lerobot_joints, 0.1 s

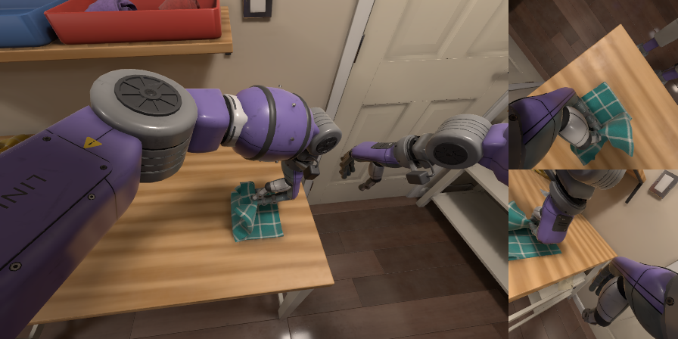R joints 126 79 -123 114 76 -32 10, 466 -295 902, 0 0 -100, 87 50 0, 34, tips 15 23 124, 21 71 125, 4 72 125, -12 71 121. L joints 112 -14 -115 61 95 -87 -15, 446 -49 878, 0 84 -54, 0 54 84, 0, tips 14 -35 124, 20 -49 125, 6 -49 125, -12 -47 121. Torso joints 440. Base. Head -6 49. Camera 161 -8 1321, 66 -7 -75, -10 -99 0
{"right_j1.pos": 125.8, "right_j2.pos": 78.7, "right_j3.pos": -122.9, "right_j4.pos": 113.8, "right_j5.pos": 76.1, "right_j6.pos": -32.0, "right_j7.pos": 10.2, "right_grip.pos": 35, "right_thumb_x.pos": 14.8, "right_thumb_y.pos": 22.6, "right_thumb_z.pos": 124.1, "right_index_x.pos": 20.8, "right_index_y.pos": 71.0, "right_index_z.pos": 125.5, "right_middle_x.pos": 3.6, "right_middle_y.pos": 71.5, "right_middle_z.pos": 125.3, "right_ring_x.pos": -12.3, "right_ring_y.pos": 71.3, "right_ring_z.pos": 121.4, "left_j1.pos": 112.3, "left_j2.pos": -14.2, "left_j3.pos": -115.4, "left_j4.pos": 60.7, "left_j5.pos": 94.5, "left_j6.pos": -87.0, "left_j7.pos": -15.2, "left_grip.pos": 0, "left_thumb_x.pos": 14.2, "left_thumb_y.pos": -35.1, "left_thumb_z.pos": 124.2, "left_index_x.pos": 20.4, "left_index_y.pos": -48.9, "left_index_z.pos": 125.1, "left_middle_x.pos": 5.6, "left_middle_y.pos": -48.5, "left_middle_z.pos": 124.8, "left_ring_x.pos": -12.4, "left_ring_y.pos": -46.6, "left_ring_z.pos": 121.2, "t1.pos": 439.9, "forward.pos": 0.0, "left.pos": 0.0, "turn_left.pos": 0.0, "pan.pos": -5.8, "tilt.pos": 48.7}

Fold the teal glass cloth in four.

{"right_j1.pos": 123.1, "right_j2.pos": 79.1, "right_j3.pos": -119.4, "right_j4.pos": 113.9, "right_j5.pos": 75.9, "right_j6.pos": -32.9, "right_j7.pos": 9.9, "right_grip.pos": 35, "right_thumb_x.pos": 14.8, "right_thumb_y.pos": 22.4, "right_thumb_z.pos": 124.1, "right_index_x.pos": 21.0, "right_index_y.pos": 70.9, "right_index_z.pos": 125.8, "right_middle_x.pos": 3.6, "right_middle_y.pos": 71.6, "right_middle_z.pos": 125.2, "right_ring_x.pos": -12.1, "right_ring_y.pos": 71.4, "right_ring_z.pos": 122.0, "left_j1.pos": 110.1, "left_j2.pos": -17.3, "left_j3.pos": -115.1, "left_j4.pos": 55.8, "left_j5.pos": 92.5, "left_j6.pos": -89.6, "left_j7.pos": -16.5, "left_grip.pos": 0, "left_thumb_x.pos": 18.1, "left_thumb_y.pos": -64.1, "left_thumb_z.pos": 111.5, "left_index_x.pos": 19.2, "left_index_y.pos": -31.4, "left_index_z.pos": 116.7, "left_middle_x.pos": 5.2, "left_middle_y.pos": -41.2, "left_middle_z.pos": 120.9, "left_ring_x.pos": -12.4, "left_ring_y.pos": -46.5, "left_ring_z.pos": 121.1, "t1.pos": 438.8, "forward.pos": 0.1, "left.pos": 0.0, "turn_left.pos": 0.0, "pan.pos": -5.7, "tilt.pos": 48.6}
